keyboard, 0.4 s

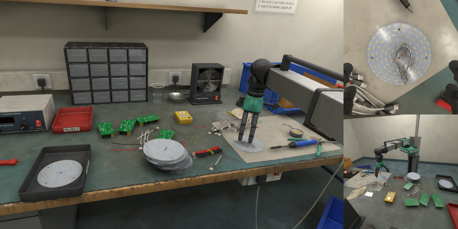R 326 429 783, 0 100 0, -37 0 -93, 126, tips 18 -74 147, 18 74 147, -18 74 147, -18 -75 147. Camera 496, 2 43 90, 100 -5 0

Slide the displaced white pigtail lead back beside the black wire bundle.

> a10 s11 e6 x21 thumb 0 15 0 index 0 -13 1 middle 0 -13 1 ring 0 15 0
